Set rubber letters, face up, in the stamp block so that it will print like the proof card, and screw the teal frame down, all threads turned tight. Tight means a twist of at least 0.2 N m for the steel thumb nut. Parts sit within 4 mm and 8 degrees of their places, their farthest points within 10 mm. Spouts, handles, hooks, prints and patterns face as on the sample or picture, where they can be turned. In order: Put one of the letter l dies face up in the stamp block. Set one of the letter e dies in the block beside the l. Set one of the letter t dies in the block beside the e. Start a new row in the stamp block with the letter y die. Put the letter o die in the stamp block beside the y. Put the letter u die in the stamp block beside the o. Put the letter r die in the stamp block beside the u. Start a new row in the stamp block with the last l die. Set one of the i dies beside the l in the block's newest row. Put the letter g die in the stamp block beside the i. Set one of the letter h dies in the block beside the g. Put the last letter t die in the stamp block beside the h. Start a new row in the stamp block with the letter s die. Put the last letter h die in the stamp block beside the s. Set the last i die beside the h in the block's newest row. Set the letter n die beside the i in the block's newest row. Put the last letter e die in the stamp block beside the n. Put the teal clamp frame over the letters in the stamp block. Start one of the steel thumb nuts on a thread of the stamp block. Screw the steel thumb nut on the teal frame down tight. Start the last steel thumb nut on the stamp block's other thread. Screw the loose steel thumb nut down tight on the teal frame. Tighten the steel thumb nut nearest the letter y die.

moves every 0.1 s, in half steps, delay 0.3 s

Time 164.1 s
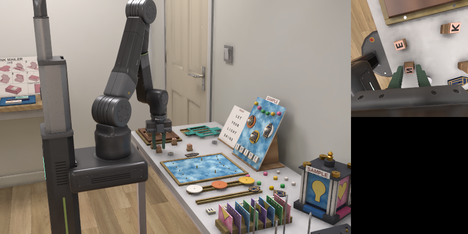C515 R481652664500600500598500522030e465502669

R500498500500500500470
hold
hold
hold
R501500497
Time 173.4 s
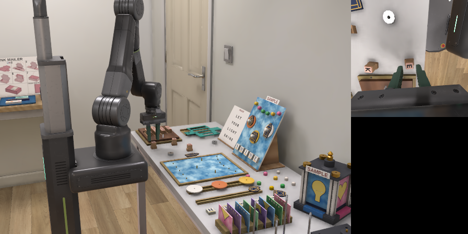C515 R474647678500600500409500459030e453499668

R500514500
R500508500
R499504498
hold
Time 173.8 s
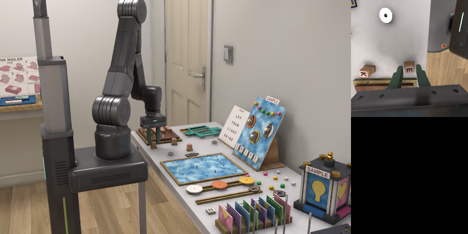C515 R474652678500600500409500459030e455502674

hold
R501498497500500500470
hold
hold
hold
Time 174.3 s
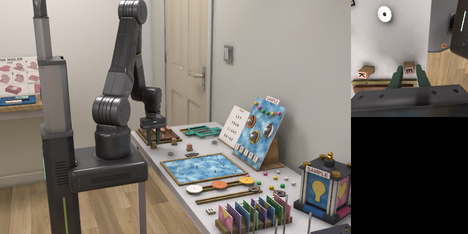C515 R474652678500600500409500459030e455503675

hold
hold
R499490498
R499478498
R499460498
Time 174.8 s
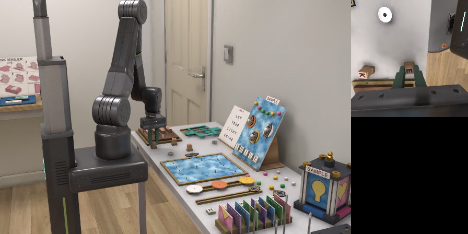C515 R474652678500600500409500459019e455503675

R499446503
R495442516
R489448535500502500500
R483464566
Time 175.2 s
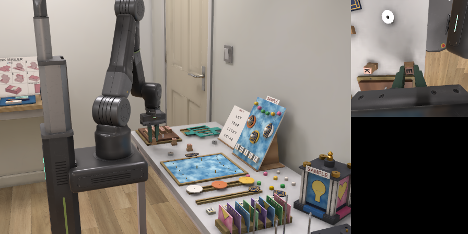C515 R473642679500600500409500459019e451497664

R477482592500504500500
R472494608500506500500
R470498614501506502500
R471502611501504502500
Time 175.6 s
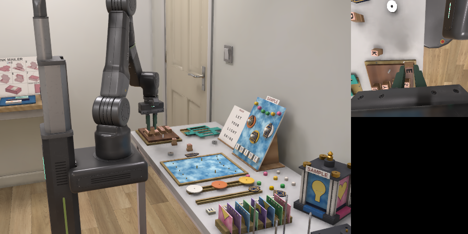C515 R470636692500600500408500461019e445494659

R472504604501504502500
R478510582500504500500
R486516555502504499500
R494516526
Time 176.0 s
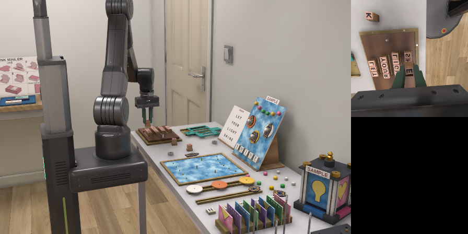C515 R463637719500600499406500465019e442500672

R498512508
hold
R501502497
hold
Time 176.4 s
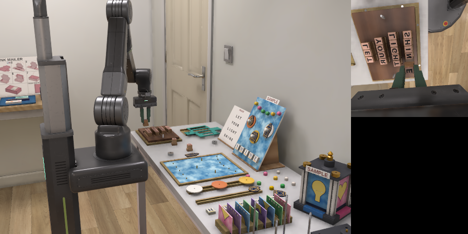C515 R461640725500600500406500466019e441503678

hold
R499502498
R499508498
R501518497
R501522497
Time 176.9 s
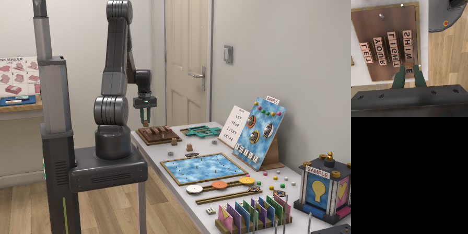C515 R461640724500600500406500466019e441503679

R500522496
R500518496
R502516495
R503514496
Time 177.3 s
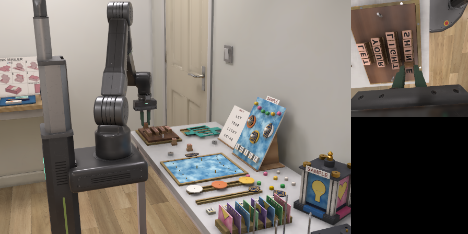C515 R461644724500600500406500466019e441506682

R501514497
R499514498
R499510498
R500506500
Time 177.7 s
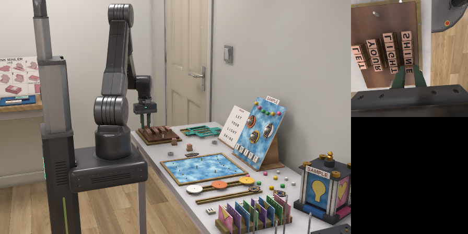C515 R461648724500600500406500466019e442508685

hold
hold
R502502499501500502510
R502502499501500502505
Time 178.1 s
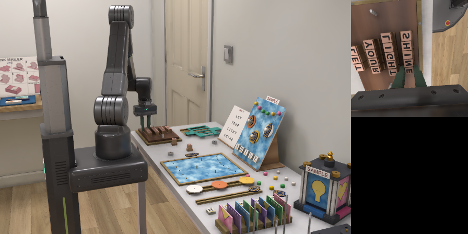C515 R461650724500600500406500466019e442509686

hold
hold
hold
hold
R499496498
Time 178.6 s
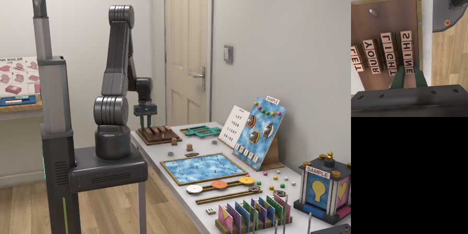C515 R462650724499600500406499466024e442509687

R499490498
R499480498
R501470497
R509464500500504500528
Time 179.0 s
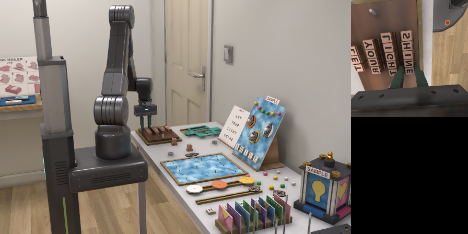C515 R461649724499600500406500466024e442508686

R524464503500510500500
R551472507500522500500
R582484513500538500500
R605494518500550500500
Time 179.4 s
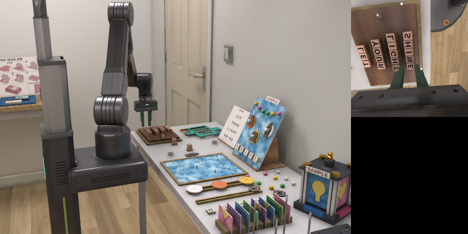C515 R464642724499600500405500469031e443505680

R620498520500556500500
R626498519500558500500
R627500520499560498500
R627500520499560498500
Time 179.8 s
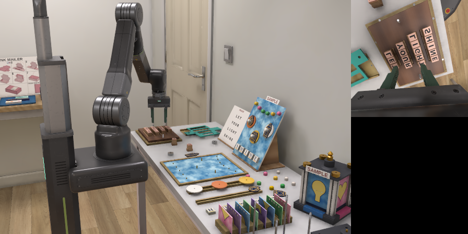C515 R489640729499600500400499510052e455507682

R624500520500560500500
R624498520500560500500
R625498521499558498500
R622500521501556497500
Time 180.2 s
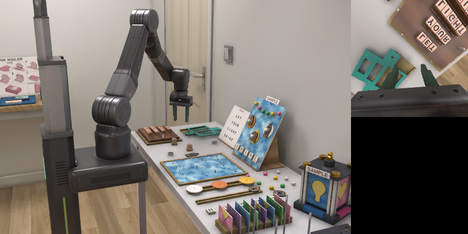C515 R517640734499600500415499553052e470515686

R617502519502556499500
R596508514502546499500
R569518511501532497500
R540518506499520498500
